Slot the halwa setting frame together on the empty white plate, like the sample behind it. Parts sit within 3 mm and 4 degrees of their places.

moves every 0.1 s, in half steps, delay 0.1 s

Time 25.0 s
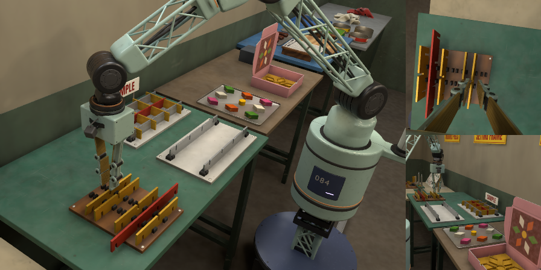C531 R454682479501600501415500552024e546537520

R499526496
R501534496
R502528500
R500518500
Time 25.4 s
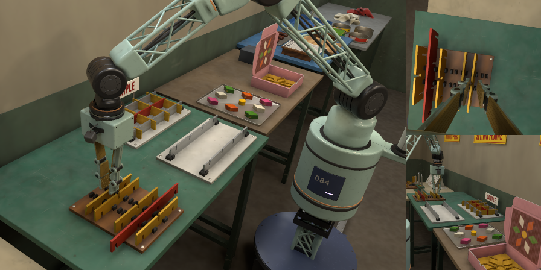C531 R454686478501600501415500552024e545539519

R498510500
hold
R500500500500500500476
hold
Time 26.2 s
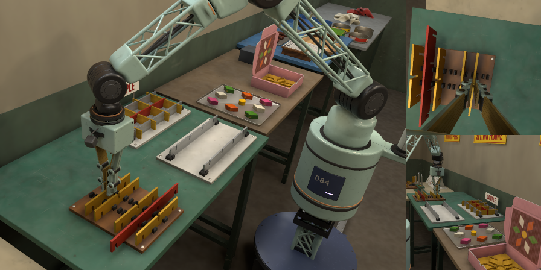C531 R454689478501600501415500552005e544541519

R500496500
R500482500
R500462502
R505432507500508500500
R514412516500516500500
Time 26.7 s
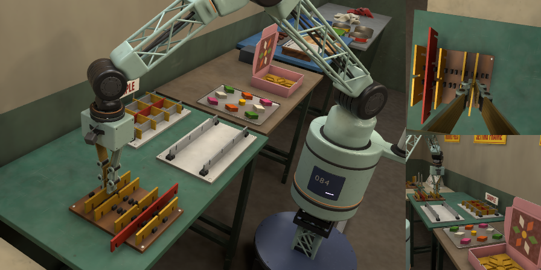C531 R454685479500600501415500552005e545539520

R536418541500524500500
R556442567500530500500
R571470583500532498500
R575482588501532496500
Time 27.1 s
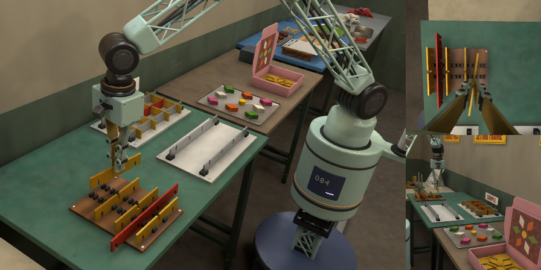C531 R462670489498600500426499568005e558521530

R575496588501532496500
R575500588503534495500
R576498590503534495500
R576498590503532495500
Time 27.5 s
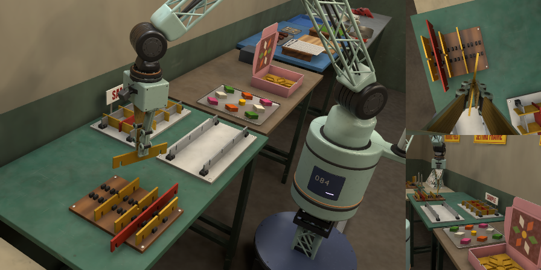C531 R478668507498600499445500583005e568509540

R576498590501532496500
R575500588501532496500
R575500588503534495500
R575500588503534495500
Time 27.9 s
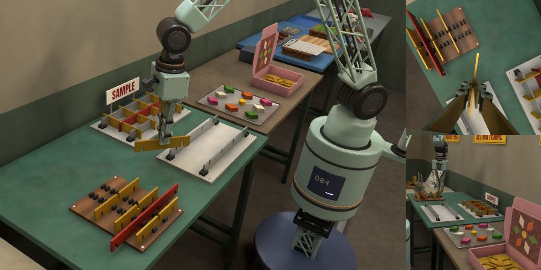C531 R492668523499600499463501593005e575502548

R576498590503532495500
R576498590504532497500
R575498588504532497500
R575498588504532497500
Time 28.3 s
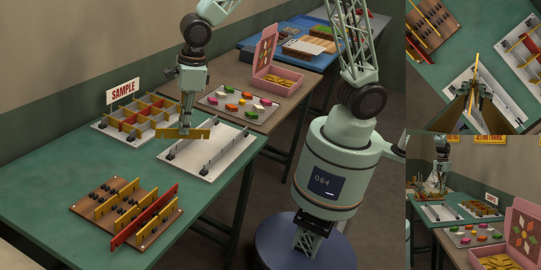C531 R508668541499600499486501599005e585495558

R574500590503532495500
R576500590503534495500
R576500590503534495500
R575498588504532497500
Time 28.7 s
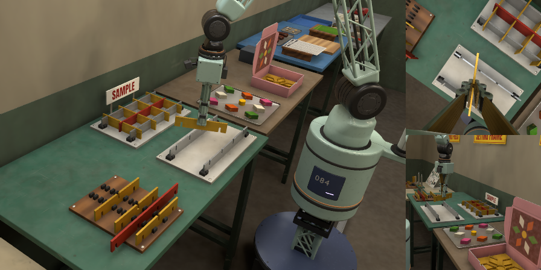C531 R523668560499600499510501600005e595489567

R574498588504532497500
R574500588504532497500
R571504585503534495500
R566512577503532495500
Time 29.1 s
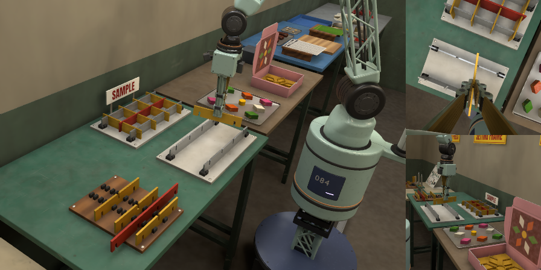C531 R539668578499600498533502594005e605484576

R549522562505528495500
R533532544506520497500
R515530520506512497500
R505524507
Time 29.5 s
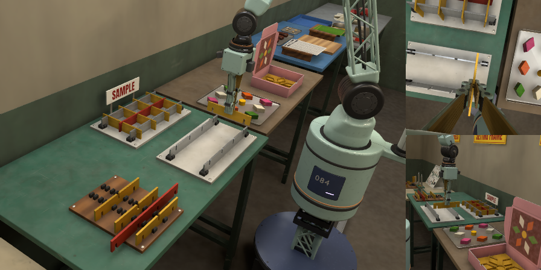C531 R550672591499600499551501586005e607484583

R500512500
hold
hold
hold
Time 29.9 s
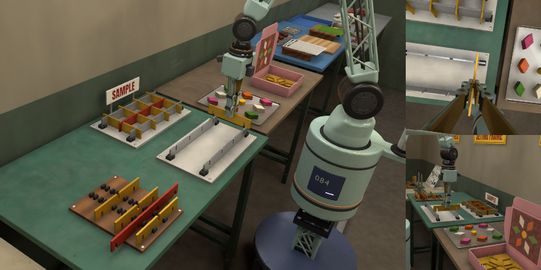C531 R551675592500600501553499585005e603485583

R500514500498498498500
R498528500
R498538500
R500536500500500498500
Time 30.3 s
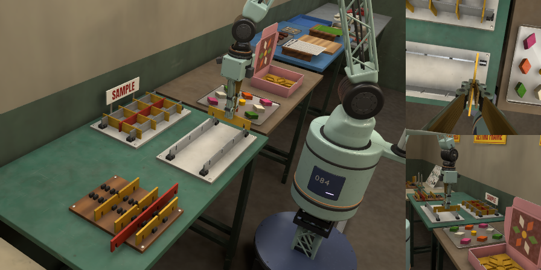C531 R550678592501600500552500586005e600487584

R500534500
R500534500
R500530500
R500526500
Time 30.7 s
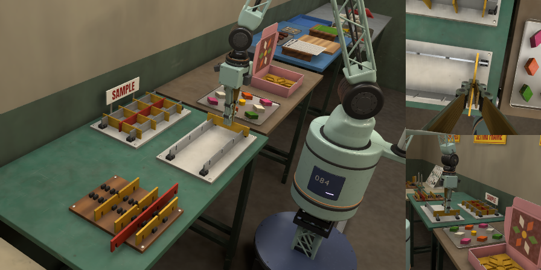C531 R551685592502600500552499585005e591491585

R500516500
R500508500500500500512
hold
hold
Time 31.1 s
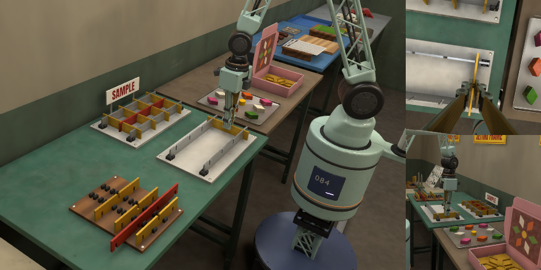C531 R551689592502600500552499586005e587493586

hold
R500496500
R500482500
R498468498
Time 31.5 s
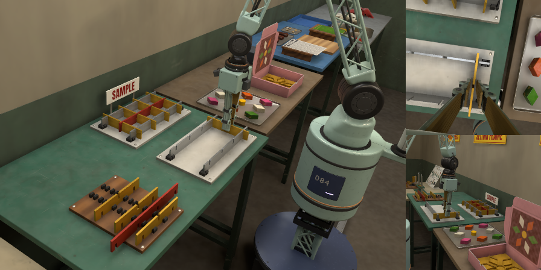C531 R551689592502600500552499586018e587493586

R488448484500492502500
R472436464500484500500
R455446438500476500500
R440470420500470500500
